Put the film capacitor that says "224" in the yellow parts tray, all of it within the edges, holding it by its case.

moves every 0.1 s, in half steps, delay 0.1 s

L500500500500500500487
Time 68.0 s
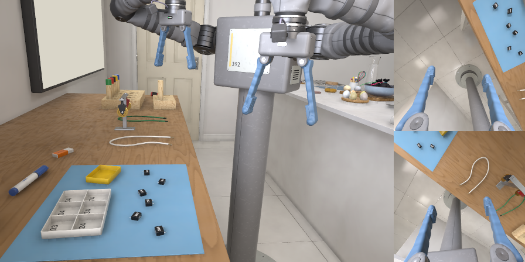C516 R483517491500600500419500558124e428466552 L544535399500600500418500558124e623486419

L490504499500504500500
L474508496499510502474
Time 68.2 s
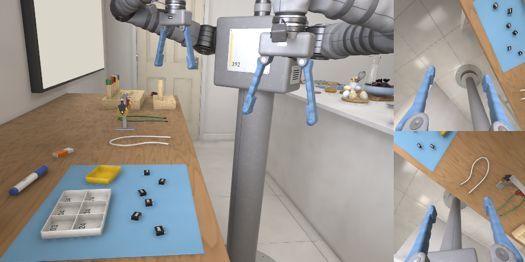C516 R483517491500600500419500558124e428466552 L544535399500600500419500558124e623486419

L448518492499516502500
L420526488499522504466
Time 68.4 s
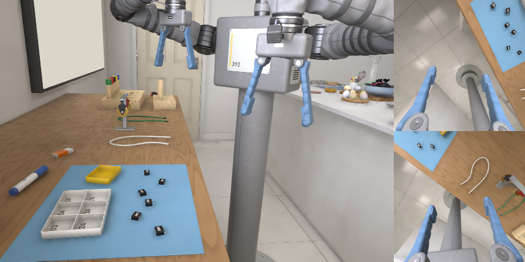C516 R483517491500600500419500558124e428466552 L540537399499600500421499562099e620487418

L398536485499526504500
L383542485499528504487
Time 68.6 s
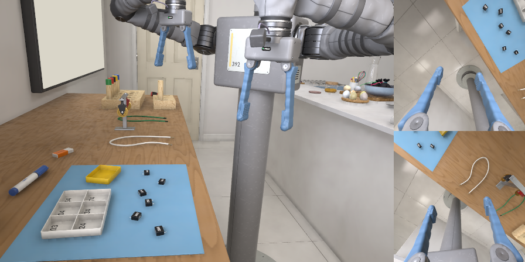C516 R483517491500600500419500558124e428466552 L532539397499600500426499568085e612489417

L375546484496528505500
L373548484496528505487
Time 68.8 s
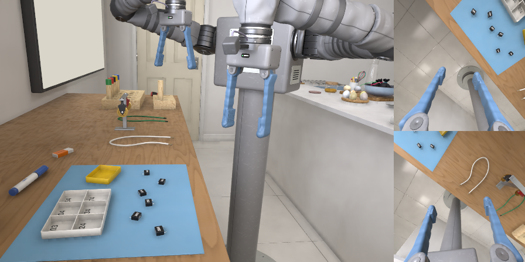C516 R483517491500600500419500558124e428466552 L521543396498600500432498574072e602492417

L376552482496528505500
L376554482496528505486
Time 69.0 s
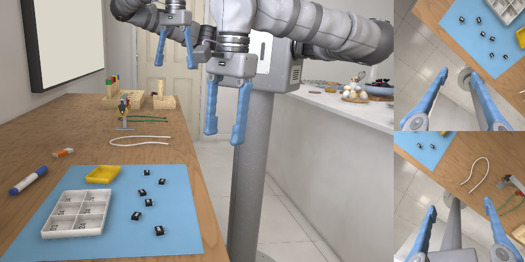C516 R483517491500600500419500558124e428466552 L510548394497600500439498579060e591496419

L378560483494528506500
L379566484494528506486
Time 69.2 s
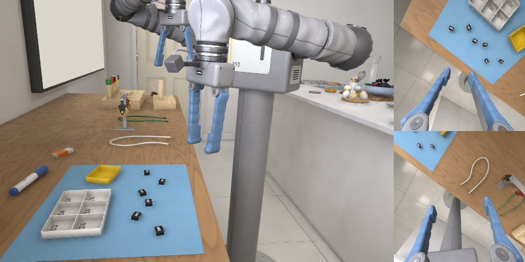C516 R483517491500600500419500558124e428466552 L502551393496600500444497583047e585497420

L390572485494528506500
L400578486494528506500
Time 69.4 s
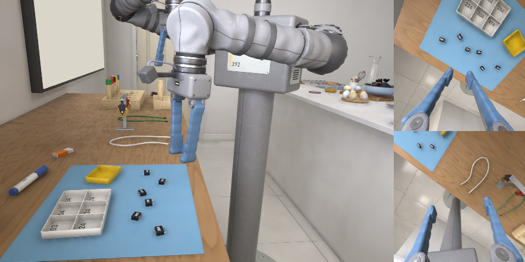C516 R483517491500600500419500558124e428466552 L492557391494600500451497587033e574500424

L418578487494528506500
L440576490492528506500
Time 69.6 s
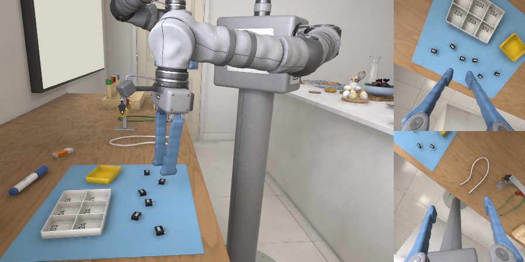C516 R483517491500600500419500558124e428466552 L483564390493600500459497591033e563503430

L463564493492526504500
L481548494492522504500
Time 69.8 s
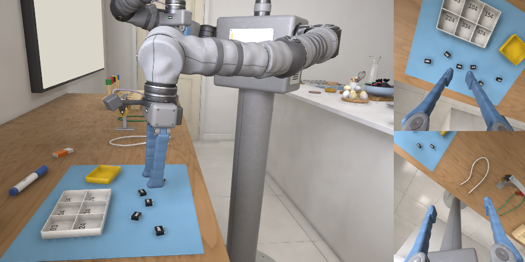C516 R483517491500600500419500558124e428466552 L478572390492600499469498595033e553505437

L491530495495514503500
hold
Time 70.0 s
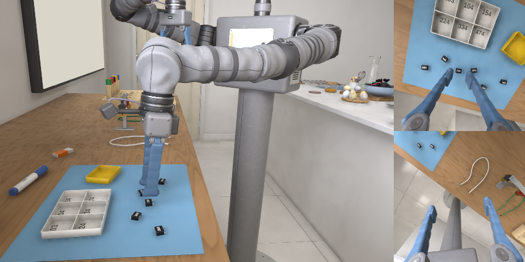C516 R483517491500600500419500558124e428466552 L477575390491600498474500597033e552506438

hold
L498500499499500502500
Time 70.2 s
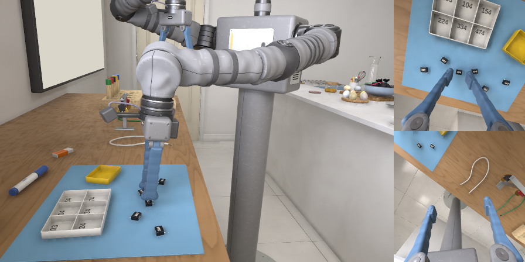C516 R483517491500600500419500558124e428466552 L477576389490600498475500597033e552507438

hold
hold
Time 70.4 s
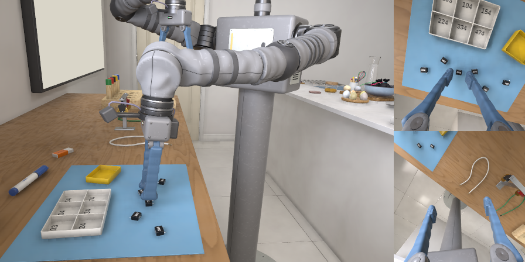C516 R483517491500600500419500558124e428466552 L477576389490599497475500597033e552507438

L500502500
L500512500
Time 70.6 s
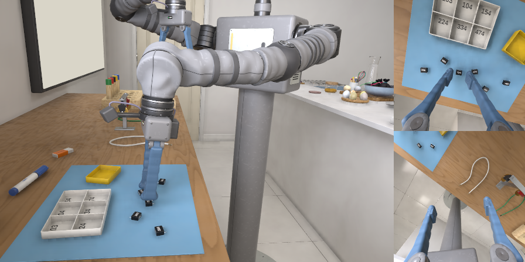C516 R483517491500600500419500558124e428466552 L477576389490599497475500597033e552507438

L501524498
L500530500
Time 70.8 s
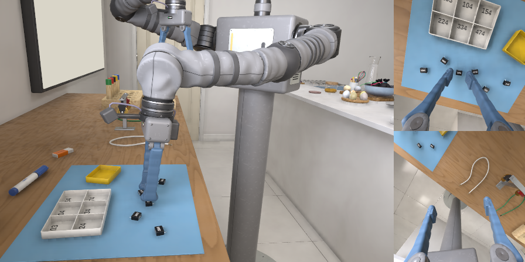C516 R483517491500600500419500558124e428466552 L477577389490599498475500597033e552508438

L500530500
L501524498
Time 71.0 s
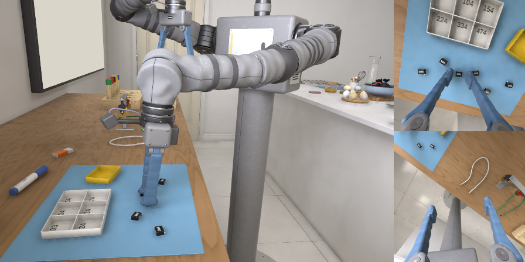C516 R483517491500600500419500558124e428466552 L477579389490599498475500597033e552508439

L500518500
L500510500
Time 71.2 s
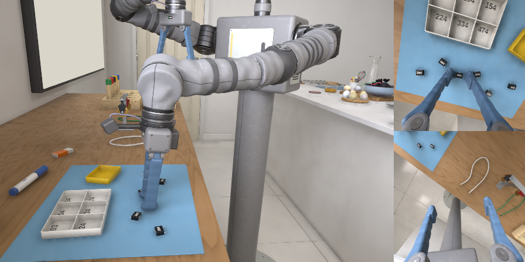C516 R483517491500600500419500558124e428466552 L477582389490599497475500597033e551509439

hold
hold
L500508500500500500490
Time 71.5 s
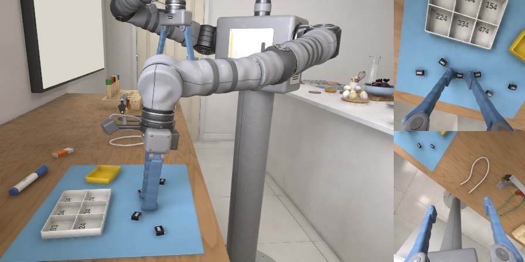C516 R483517491500600500419500558124e428466552 L477582389490599497475500597033e551509439

L500508500500500500490
L500508500500500500490
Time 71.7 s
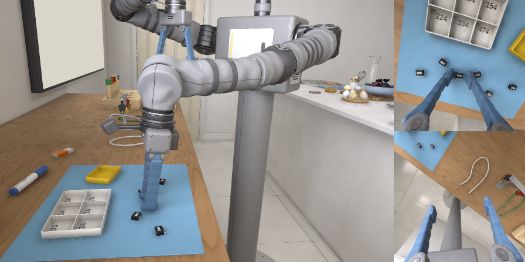C516 R483517491500600500419500558124e428466552 L477582389490599497475500597033e551509439

L500506500500500500490
L500506500500500500489
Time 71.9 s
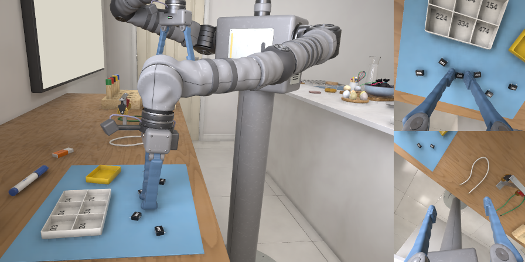C516 R483517491500600500419500558124e428466552 L477582389490599497475500597024e550509440

hold
hold
hold
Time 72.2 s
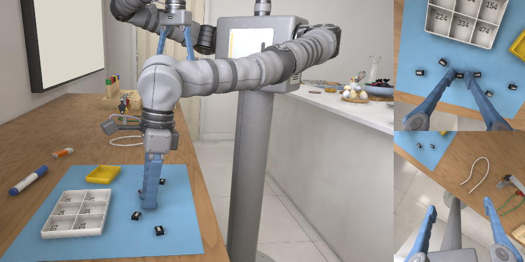C516 R483517491500600500419500558124e428466552 L477582389490599497475500597017e550509440

hold
hold
L499490502499502502500
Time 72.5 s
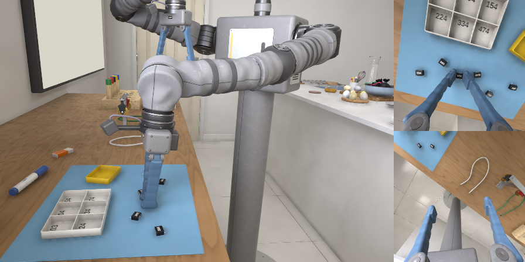C516 R483517491500600500419500558124e428466552 L477582389490599497475500597017e550509440

L497474503499506502500
L488450511499512504500
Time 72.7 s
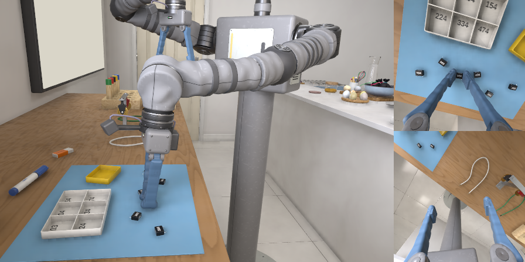C516 R483517491500600500419500558124e428466552 L477581389490599497475500597017e551509439

L476436524498516506500
L450444547496520507500
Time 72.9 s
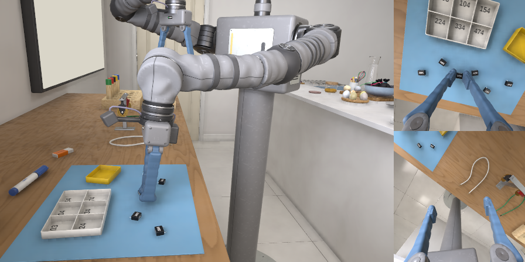C516 R483517491500600500419500558124e428466552 L475575391488599497480501598017e554508437

L428460570496522507500
L411480585496522507500
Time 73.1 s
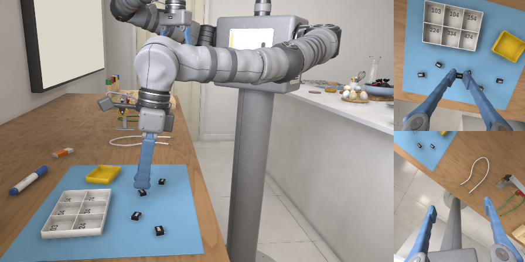C516 R483517491500600500419500558124e428466552 L469571396485599496487502599017e553507437

L404492594496522507500
L407504590494522506500
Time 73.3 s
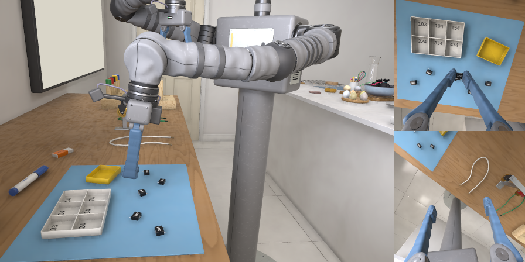C516 R483517491500600500419500558124e428466552 L461570404483598496493503600017e548507441

L413510586493522508500e449496549
L424514575493522508500
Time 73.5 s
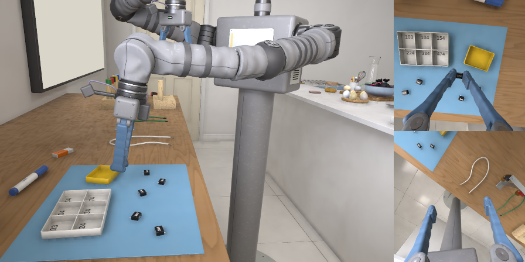C516 R483517491500600500419500558124e428466552 L453571412481598496500505600017e543507446

L437516560493520508500
L455518543496518507500
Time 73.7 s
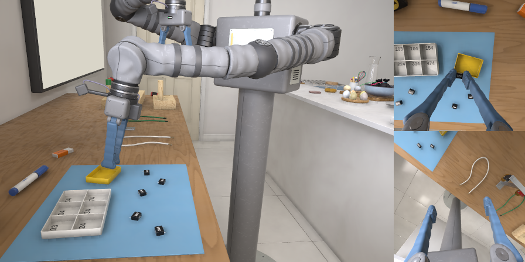C516 R483517491500600500419500558124e428466552 L447572418479598495507507600017e539507450

L471518527496514505500
hold
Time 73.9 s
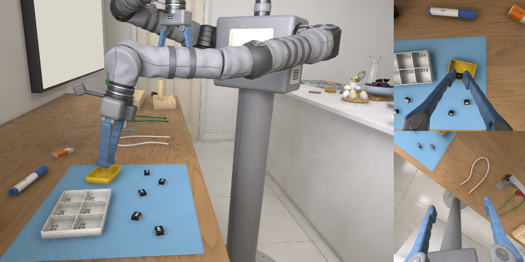C516 R483517491500600500419500558124e428466552 L444574420477597495511508599017e538507452

L494506505
hold
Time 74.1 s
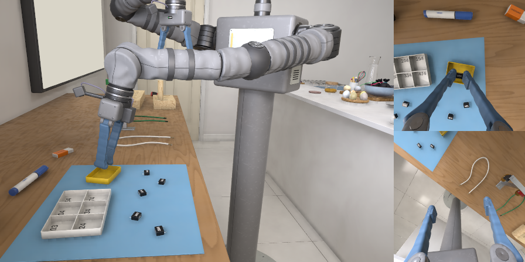C516 R483517491500600500419500558124e428466552 L443574421476597494513509599017e538508452

hold
hold
L502510501
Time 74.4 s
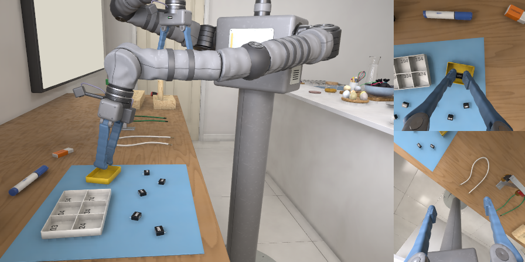C516 R483517491500600500419500558124e428466552 L443575421476597495513509599017e538508452

L503520499
L503528499
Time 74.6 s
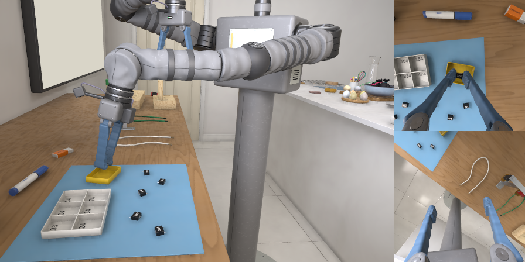C516 R483517491500600500419500558124e428466552 L443575421476597495513509599017e538509453

L501526498
L500522500497500501500
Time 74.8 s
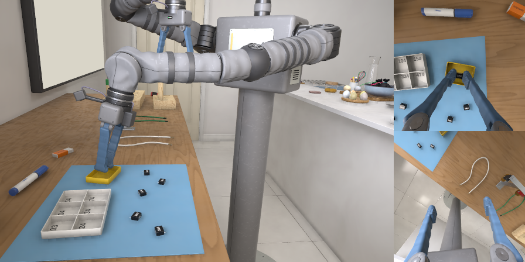C516 R483517491500600500419500558124e428466552 L444578421476597495513508599017e537510453

L498516499
hold
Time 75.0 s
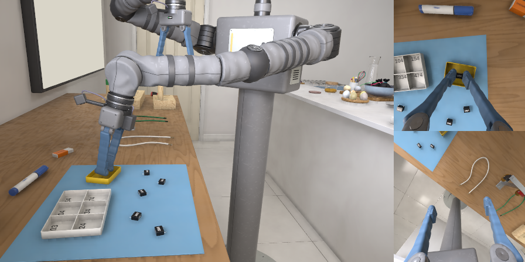C516 R483517491500600500419500558124e428466552 L444580421476597494513509599017e538511453

hold
hold
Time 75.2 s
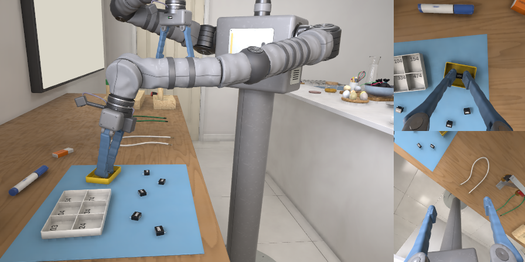C516 R483517491500600500419500558124e428466552 L443581421476597494513510599017e538511453

hold
L500500500500500500511
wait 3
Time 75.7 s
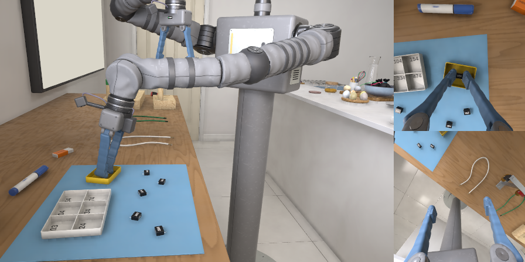C516 R483517491500600500419500558124e428466552 L443581421476597494513510599017e538511453

hold
hold
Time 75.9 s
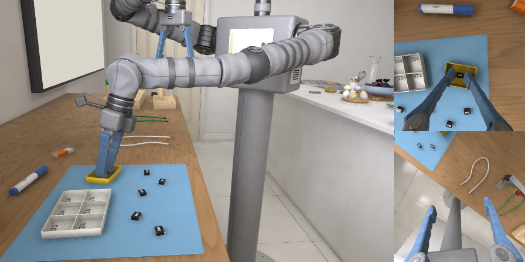C516 R483517491500600500419500558124e428466552 L443580421476597494513510599028e538511453

L500494500
L500480500
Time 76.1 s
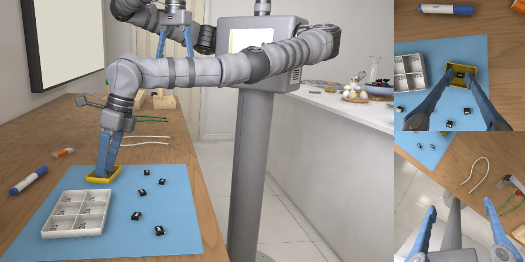C516 R483517491500600500419500558124e428466552 L443580421476597494513510599028e538511453

L500454500
L500428500
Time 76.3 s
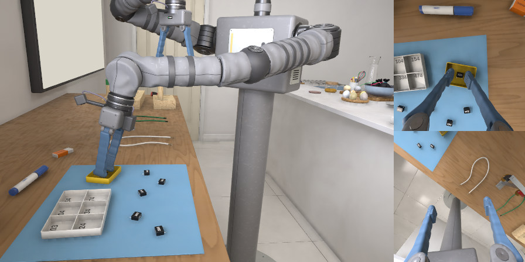C516 R483517491500600500419500558124e428466552 L444577421476597494513510599028e538510452

L500418500
L500422500
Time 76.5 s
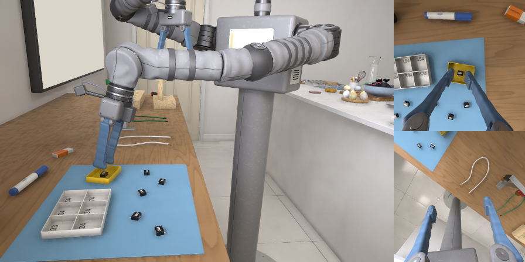C516 R483517491500600500419500558124e428466552 L443570421475597493513510599028e539507450

L502438501
L500456500
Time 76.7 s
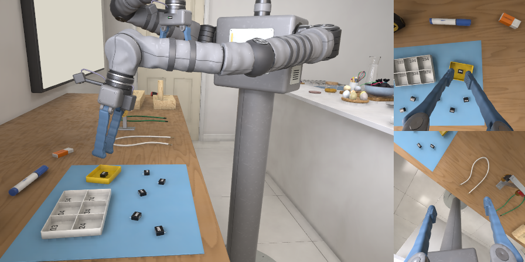C516 R483517491500600500419500558124e428466552 L443565421475597493513510599028e539505450

L500474500
hold
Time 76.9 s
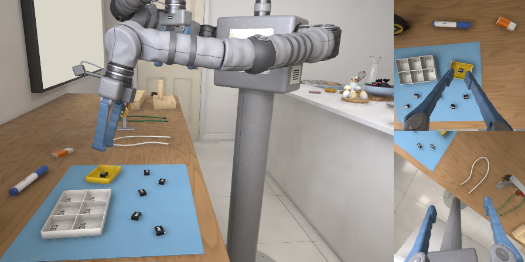C516 R483517491500600500419500558124e428466552 L444561421475597494513510599028e539503449

hold
hold
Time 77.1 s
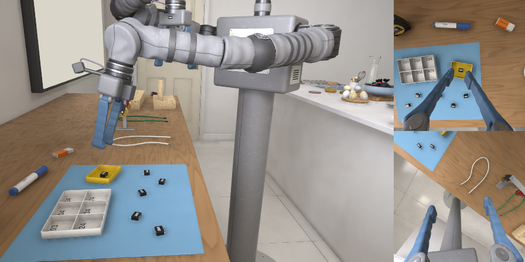C516 R483517491500600500419500558124e428466552 L444561421476597494513510599028e539502449

hold
hold
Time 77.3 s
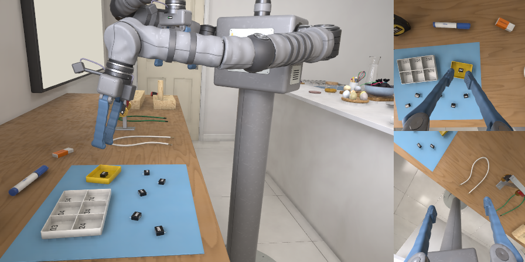C516 R483517491500600500419500558124e428466552 L444561421476597494513510599028e539502449

hold
hold
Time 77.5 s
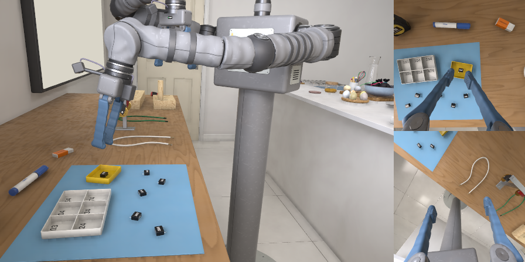C516 R483517491500600500419500558124e428466552 L444561421476597494513510599028e539502449

hold
hold
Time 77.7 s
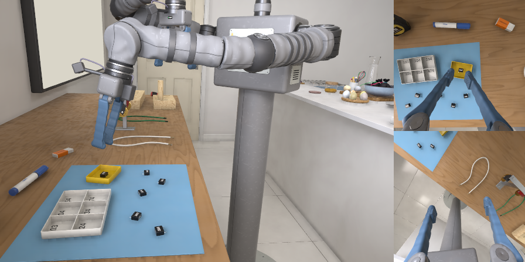C516 R483517491500600500419500558124e428466552 L444561421476597494513510599028e539502449

done
